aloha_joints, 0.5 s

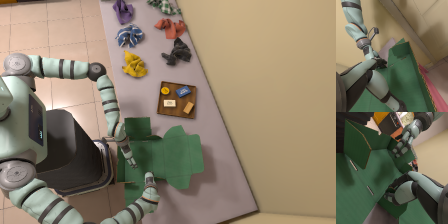R joints 75 69 -105 80 -32 42 58, 502 -305 54, 21 3 -98, 8 100 5, 0, tips 16 32 103, 18 43 104, 2 41 105. L joints 83 14 -89 84 72 -45 37, 413 -168 82, 9 0 -100, -29 96 -3, 81, tips 13 31 89, 18 -110 90, 4 -111 91. Torso joints 320. Base. Camera 446 -418 1180, 19 37 -91, 96 -25 10
[1.457, 0.244, -1.552, 1.467, 1.252, -0.778, 0.648, 1.00, 0.013, 0.031, 0.089, 0.018, -0.110, 0.090, 0.004, -0.111, 0.091, 1.312, 1.210, -1.837, 1.397, -0.557, 0.737, 1.012, 0.00, 0.016, 0.032, 0.103, 0.018, 0.043, 0.104, 0.002, 0.041, 0.105, 0.320, 0.000, 0.000, 0.000]

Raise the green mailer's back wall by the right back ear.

[1.387, 0.104, -1.582, 1.102, 1.250, -0.673, 0.462, 1.00, 0.012, 0.031, 0.089, 0.018, -0.110, 0.090, 0.003, -0.110, 0.092, 1.348, 1.140, -1.872, 1.288, -0.583, 0.851, 1.043, 0.00, 0.016, 0.046, 0.099, 0.016, 0.033, 0.100, 0.004, 0.034, 0.101, 0.320, 0.000, 0.000, 0.000]
